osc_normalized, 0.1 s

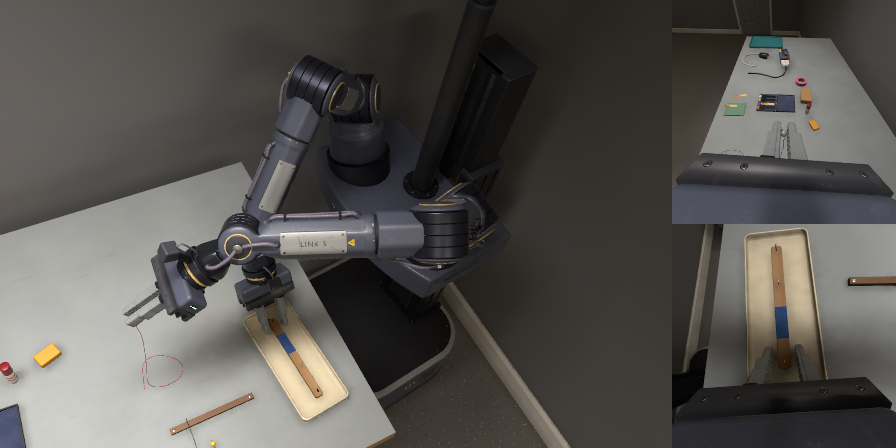R 470 126 20, 1 50 -87, 100 -2 0, 32. L 740 110 290, 82 -14 -55, -19 -98 -4, 9. Camera 836 654 1240, -41 -44 -80, -82 56 11

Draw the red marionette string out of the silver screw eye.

[0.000, 0.001, 0.016, 0.000, 0.000, 0.000, 0.43, -0.001, -0.003, -0.031, -0.003, 0.007, 0.000, 0.86]
